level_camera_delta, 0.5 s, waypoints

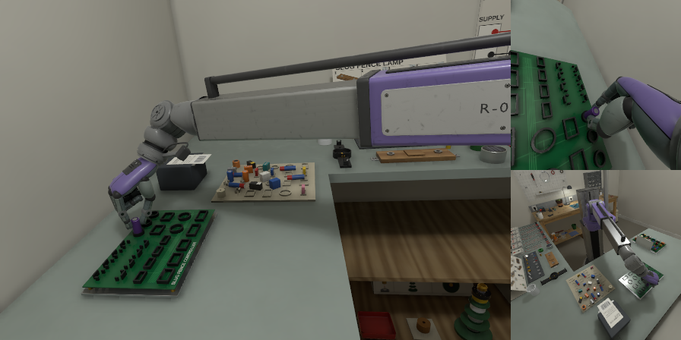R -290 326 574, -6 100 -4, -80 -7 -60, 0, tips 15 36 121, 16 63 122, 7 32 71, -8 29 64, -17 31 56. Base. Camera 376, -4 38 93, 99 10 0

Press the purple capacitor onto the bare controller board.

R500511501500500500500t503522490i504475491m500501500r500500499l500500501 B500500500
